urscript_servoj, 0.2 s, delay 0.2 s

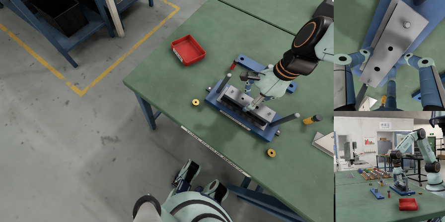R joints -19 12 104 -2 60 19, 393 143 63, -11 0 -99, 99 1 -11, 40, tips 0 -42 146, 15 16 142, -14 16 142. Torso joints 160. Base. Camera 25 245 534, 28 22 -93, 62 -78 0
servoj([-0.3295, 0.2082, 1.8125, -0.0357, 1.0398, 0.3367])
rq_move(183)
set_thumb([0.000, -0.042, 0.146])
set_index([0.015, 0.016, 0.142])
set_middle([-0.014, 0.016, 0.142])
set_torso([0.160])
set_base([0.000, 0.000, 0.0000])

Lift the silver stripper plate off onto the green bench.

servoj([-0.3443, 0.1460, 1.8033, -0.0550, 1.0786, 0.3586])
rq_move(210)
set_thumb([0.000, -0.005, 0.133])
set_index([0.010, -0.009, 0.133])
set_middle([-0.009, -0.009, 0.133])
set_base([0.000, 0.000, -0.0002])
